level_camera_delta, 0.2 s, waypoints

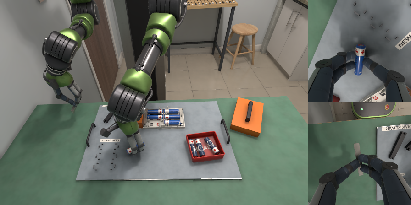R -349 477 518, 9 100 0, 100 -9 -2, 0, tips 0 -8 145, 12 6 146, -12 7 146. L -101 537 343, 8 98 -15, -49 17 86, 13, tips 0 15 145, 12 -15 147, -12 -15 146. Base. Camera 574, -4 70 72, 100 6 0

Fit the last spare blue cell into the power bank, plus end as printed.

R500500500t500506498i500494497m500494498 L503485505503516496487t500493497i500507498m500507497 B500500500
